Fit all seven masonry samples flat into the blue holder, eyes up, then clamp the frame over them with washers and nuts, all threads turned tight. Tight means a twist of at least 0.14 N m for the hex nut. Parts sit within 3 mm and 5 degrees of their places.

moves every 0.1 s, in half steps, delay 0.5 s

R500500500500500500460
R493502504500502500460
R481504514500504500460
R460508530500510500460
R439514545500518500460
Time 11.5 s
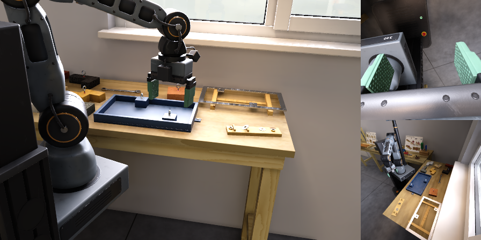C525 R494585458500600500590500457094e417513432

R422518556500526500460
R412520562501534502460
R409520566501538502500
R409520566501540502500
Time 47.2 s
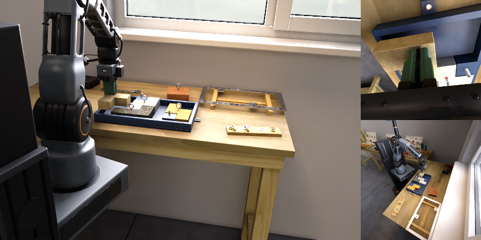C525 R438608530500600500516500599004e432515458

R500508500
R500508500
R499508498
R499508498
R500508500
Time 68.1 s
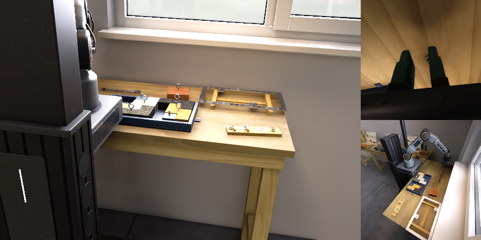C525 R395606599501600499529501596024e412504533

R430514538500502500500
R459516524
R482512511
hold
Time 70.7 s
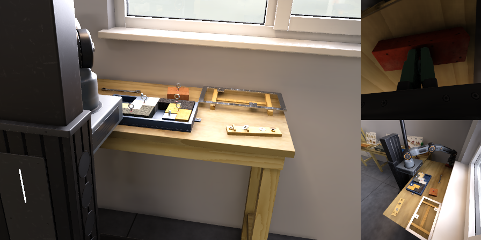C525 R358619620500600500532500595004e392543547

R502422499
R507400494
R533416476
R560450454500498500500
R580474438
R589486432500496500500
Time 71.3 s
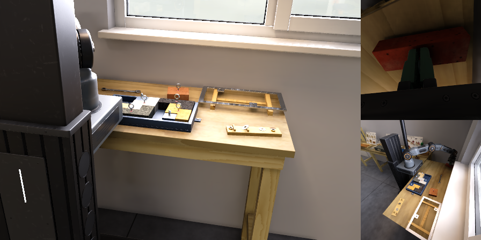C525 R358616620500600499532500595004e392541547

R596496428500496500500
R598498425500496500500
R597496423498496501500
R597496423498496499500
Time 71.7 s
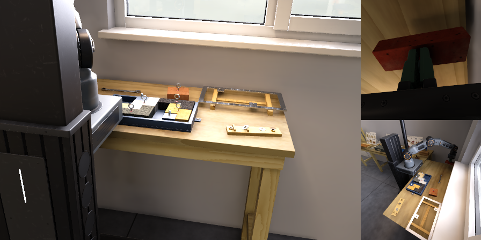C525 R365600615500600500532500595004e397522541

R598498425499496498500
R598498425500496500500
R598498425498496501500
R600498427498496499500
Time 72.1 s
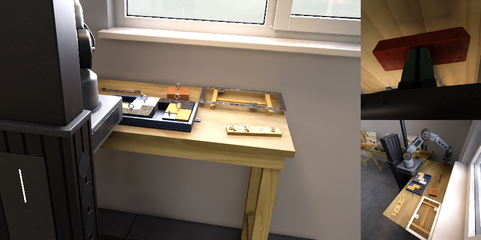C525 R385599599500600501529499596004e407503531

R598498427499494498500
R598498425500494500500
R599498425500496500500
R600498427499496498500
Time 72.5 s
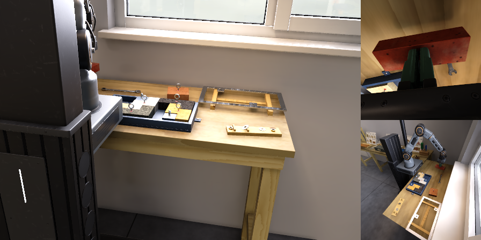C525 R406599582499600501526500597004e417492520

R598498427499496498500
R599496425498496499500
R600496427498496499500
R600498427500496500500
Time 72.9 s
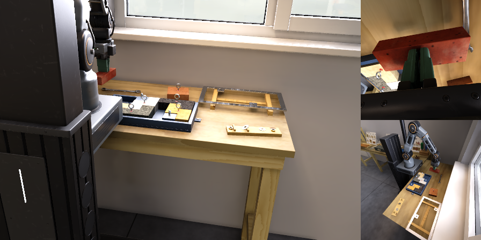C525 R427599566499600500522500598004e426486509

R599500425500496500500
R599498425499496498500
R595510430
R586526437498498499500
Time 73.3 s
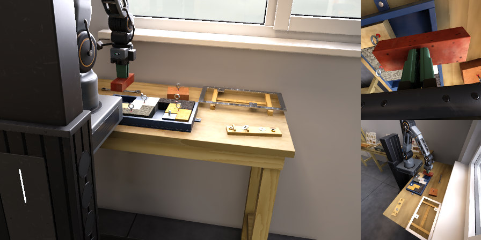C525 R449599549499600500519500598004e432483499

R560538456
R528540482
R508528498
hold
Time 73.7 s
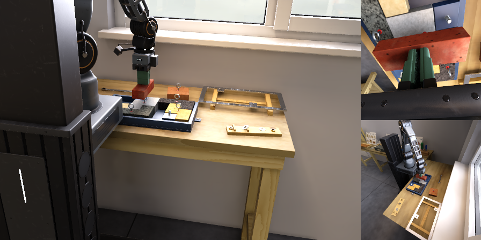C525 R470599533499600501516499599004e437482493

R502500501
hold
hold
hold
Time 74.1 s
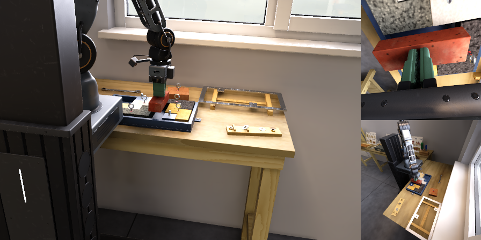C525 R482606523499600500516500599004e447485495

hold
hold
R498502501501500498500
R498506501
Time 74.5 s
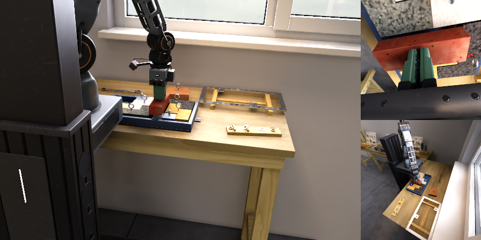C525 R483608523499600500516500599004e449486496

R500508500499500498500
R500508500
R500508500
R499508498
R500508500
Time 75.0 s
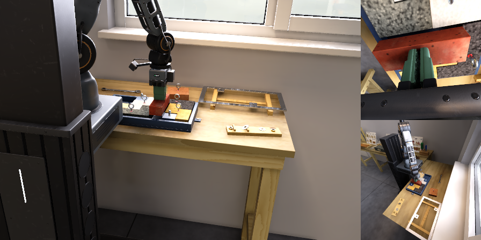C525 R482608523500600500516500599004e449486496

R500508500
R500508500
R500508500
R500508500
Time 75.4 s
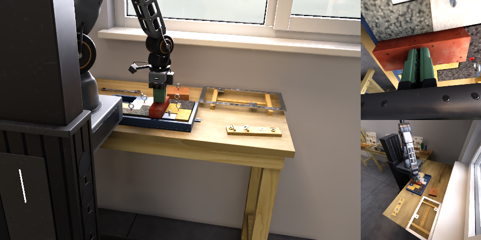C525 R482611523501600500516500599004e450487498

R500508500
R500508500
R500508500
R500508500
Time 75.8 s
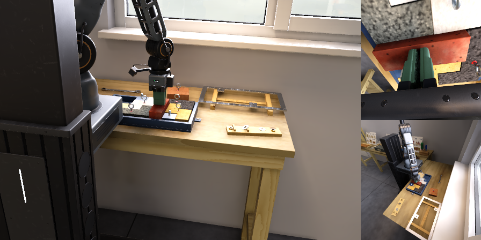C525 R482613523501600500516500599004e452488499

R500506500
R500504500500500500520
R500504500
hold
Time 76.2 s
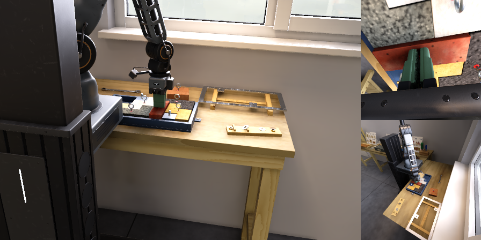C525 R482615523501600500516500599004e454489500

hold
hold
hold
hold
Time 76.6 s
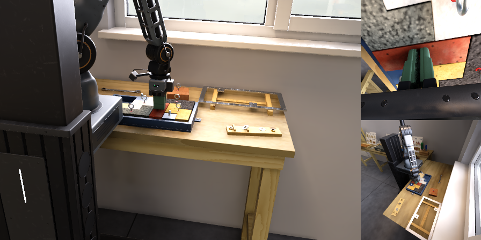C525 R483617523501600500516500599004e455490502

hold
R500484500
R501466504
R506450521500498500500
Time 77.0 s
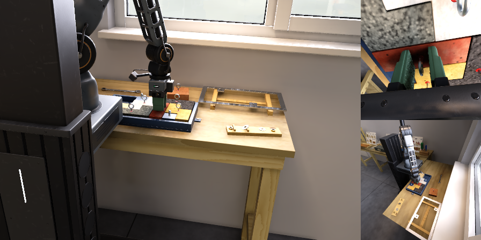C525 R483617523501600500516500599024e456490502

R513444548500496500500
R522462579500494500500
R528486602501492502500
R532498614501492502500
R531500612501490502500
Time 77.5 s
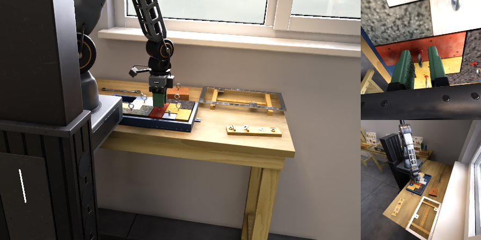C525 R483612524501600500515500599024e453488500

R531502612501490502500
R531502612500490500500
R530504608502492499500
R527506596502494499500
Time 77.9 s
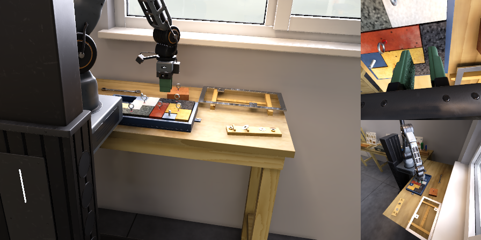C525 R488606543500600500510500599024e451489503

R520512571501496502500
R512516542
R505510517502498499500
hold
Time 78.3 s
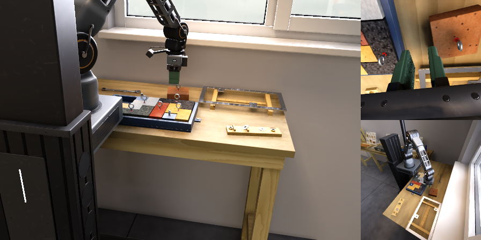C525 R495606567500600499503501600024e456498516

hold
hold
hold
R500510500
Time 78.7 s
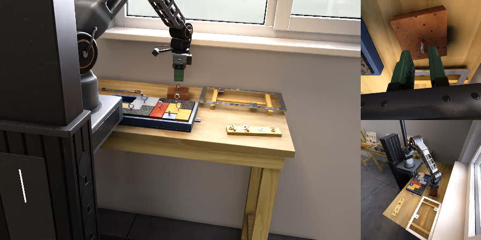C525 R498608580499600499500501600024e460507525

R500520500
R500536500
R500546500
R498540501
R498526501
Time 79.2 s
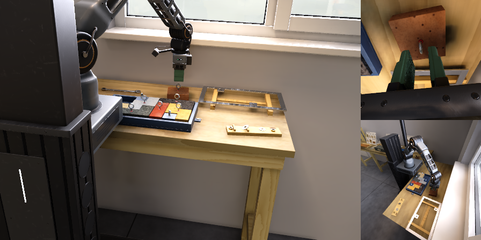C525 R498608581499600500500500600024e460507526

R499512498
hold
R500500500
R501500502500500500476
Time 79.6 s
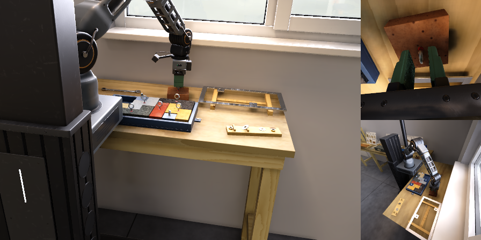C525 R498616581499600500500500600024e461511528

hold
hold
hold
hold
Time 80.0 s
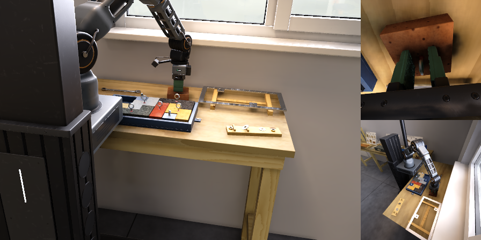C525 R498619580499600500500500600024e462513529

hold
hold
hold
hold
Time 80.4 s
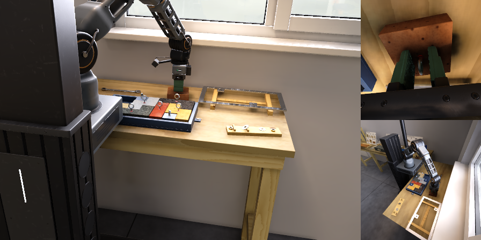C525 R498619581499600500500500600024e462513529

hold
R500482500
R499460498
R500424500
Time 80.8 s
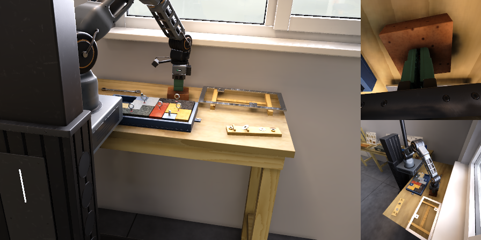C525 R498619581499600500500500600004e462513529

R493402496
R462414475499504498500
R426446452499508498500
R406474439500508500500
R401490434501508502500
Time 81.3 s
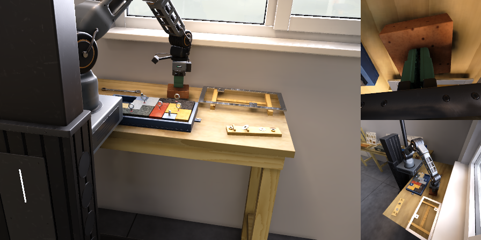C525 R498614580499600500500500600004e461511528

R398498433499510502500
R396498431498510501500
R398498431500510500500
R400502432500508500500
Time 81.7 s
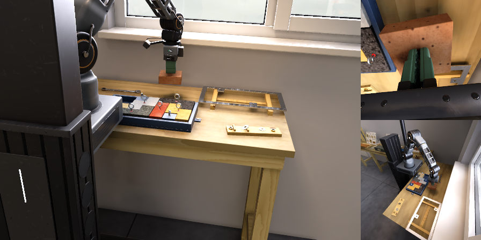C525 R487599573501600500504500600004e453498519

R409516440500506500500
R422532449501506502500
R454540469
R485536490
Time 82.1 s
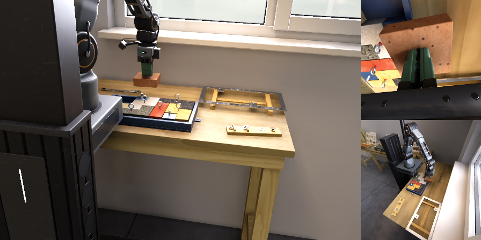C525 R465598559500600500511500599004e441488508

R500522500498500501500
hold
hold
hold
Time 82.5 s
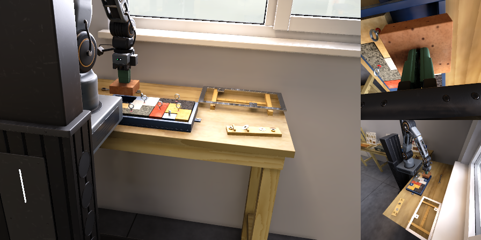C525 R447603546500600501515499599004e433483501

hold
R500498500
R499500498502500499500
R499504498
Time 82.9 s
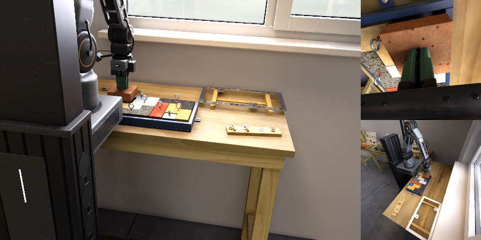C525 R447608546500600500515500599004e434485505

R500506500
R500508500
R500508500
R500508500
R500508500
R500508500
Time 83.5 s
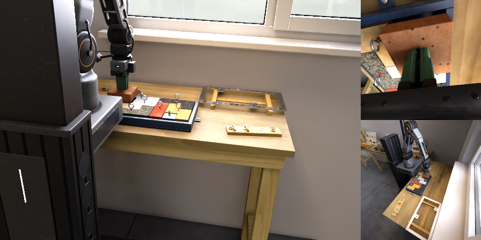C525 R447608546500600501515499599004e434485505

R500508500
R502508499
R502508499
R500508500
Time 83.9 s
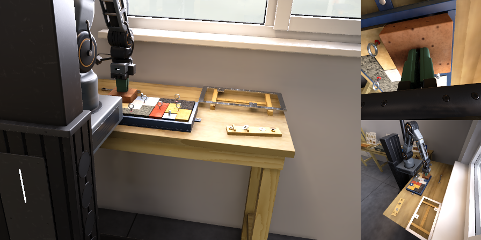C525 R447611546500600501515499599004e434486508

R500508500
R500506500
R500506500
R500506500
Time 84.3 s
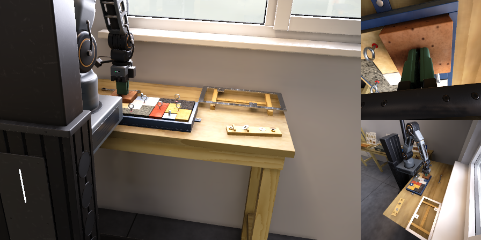C525 R447613546500600501515499599004e435487510

R500504500
R500504500500500500520
hold
hold
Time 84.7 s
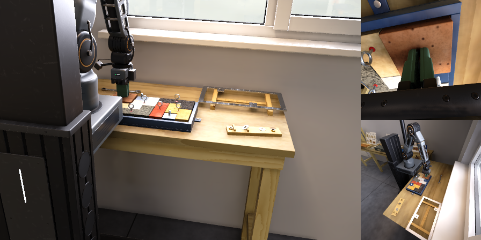C525 R447616546500600501515499599004e436489512

hold
hold
hold
hold
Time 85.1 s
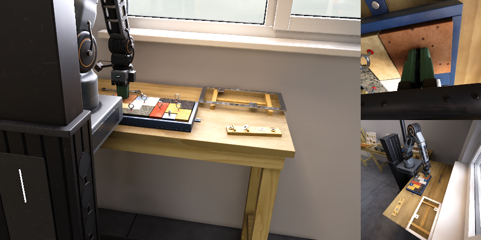C525 R447617546500600500515500599004e437489514

hold
hold
hold
R500482500
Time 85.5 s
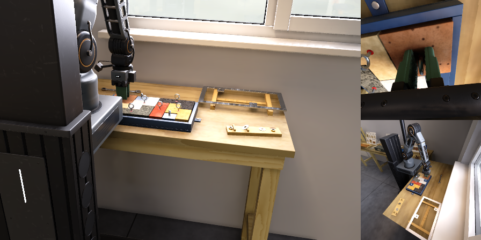C525 R447617546500600500515500599020e437490514

R504464499500500500518
R529450500
R561448504
R593466505
R614488506
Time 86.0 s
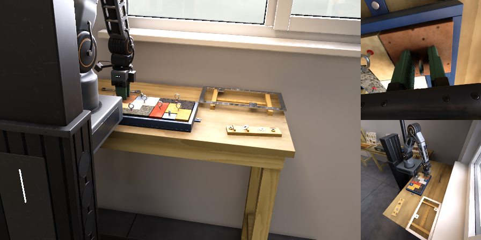C525 R447617546500600500515500599024e437490514

R622498506
R624500505
R624502505
R624502507
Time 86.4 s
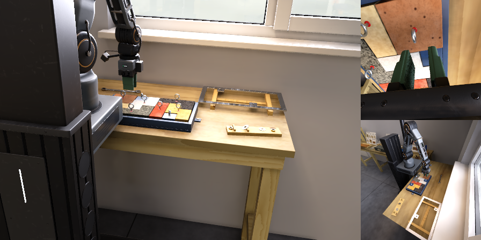C525 R456607546500600501515499599028e436485505

R624502507
R624502507
R624502505498500499500
R624502505
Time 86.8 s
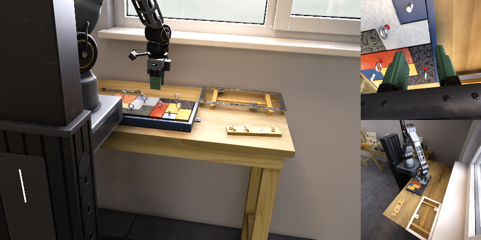C525 R482606548499600501515499599042e447489506

R624502507
R624502507
R622504507
R620506506
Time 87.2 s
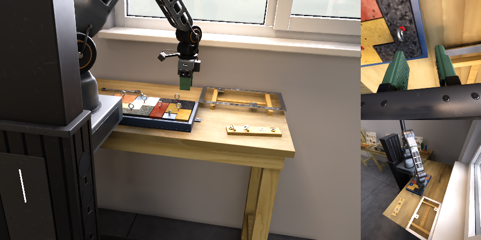C525 R509606549499600501516500599042e461496509

R616518505
R602532507
R562542506
R523540502
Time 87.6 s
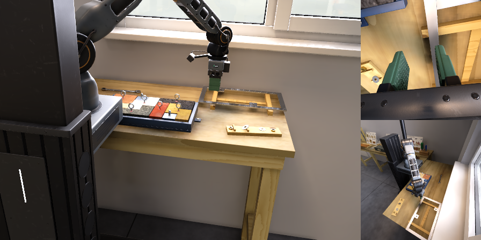C525 R536606551499600500515500599042e475508511

R504524501
hold
hold
hold
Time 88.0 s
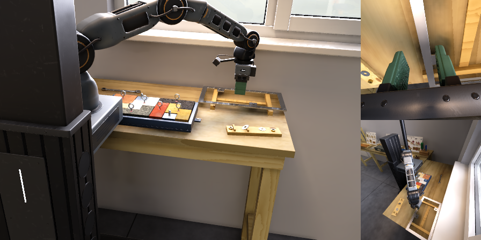C525 R559610552499600500515500599042e488530513

hold
hold
hold
R499500502
